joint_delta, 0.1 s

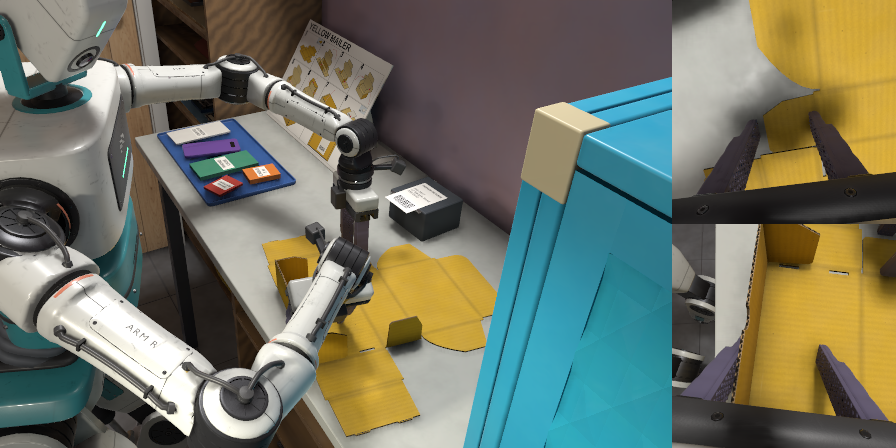R joints 65 41 -78 102 91 -66 -41, 425 -52 19, -7 50 -86, 99 12 -1, 79. L joints 82 27 -92 78 86 -80 59, 535 132 15, 1 -5 -100, 15 -99 5, 60. Torso joints 327. Base. Camera 285 -853 780, 17 81 -56, 98 -19 2

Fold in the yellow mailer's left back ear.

R497491495482505494496501 L498489501489499501501499 B500500500
